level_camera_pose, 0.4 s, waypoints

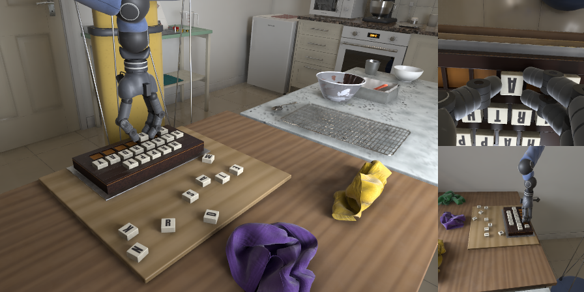R -206 406 851, 1 100 -1, 68 0 74, 24, tips 0 -23 177, 15 24 178, -15 23 178. Base. Camera 475, 2 46 89, 100 -4 0
R448602463501600499568500574024t500500500i500500500m500500500 B500500500

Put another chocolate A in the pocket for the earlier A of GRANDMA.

R448601463501600499568500574027t500497500i500502500m500502500
